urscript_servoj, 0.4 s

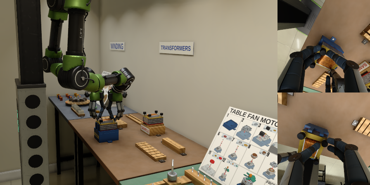R joints -28 -13 105 39 -93 94, 302 -29 951, -3 -3 -100, 44 -90 2, 17, tips 0 -18 145, 12 17 147, -12 16 147. L joints -69 -24 113 -39 -91 -82, 226 34 949, 1 -6 -100, 89 46 -2, 15, tips 0 17 145, 12 -16 147, -12 -14 147. Torso joints 833. Base. Camera -216 -1375 1340, 44 88 -17, 90 -44 2
servoj([-0.4805, -0.2338, 1.8385, 0.6841, -1.6147, 1.6408]) # right
rq_move(220) # right
set_thumb([0.000, -0.018, 0.145]) # right
set_index([0.012, 0.017, 0.147]) # right
set_middle([-0.012, 0.016, 0.147]) # right
servoj([-1.2041, -0.4242, 1.9754, -0.6847, -1.5850, -1.4307]) # left
rq_move(225) # left
set_thumb([0.000, 0.017, 0.145]) # left
set_index([0.012, -0.016, 0.147]) # left
set_middle([-0.012, -0.014, 0.147]) # left
set_torso([0.833])
set_base([0.000, 0.000, 0.0000])

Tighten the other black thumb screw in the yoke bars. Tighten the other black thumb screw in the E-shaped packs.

servoj([-0.5157, -0.1473, 1.7585, 0.6392, -1.9094, 1.2876]) # right
rq_move(246) # right
set_thumb([0.000, -0.012, 0.146]) # right
set_index([0.012, 0.008, 0.147]) # right
set_middle([-0.012, 0.009, 0.147]) # right
servoj([-1.1847, -0.3314, 1.9108, -0.6197, -1.9080, -1.0719]) # left
rq_move(240) # left
set_thumb([0.000, 0.012, 0.146]) # left
set_index([0.012, -0.014, 0.146]) # left
set_middle([-0.012, -0.012, 0.146]) # left
set_base([0.000, 0.000, -0.0001])
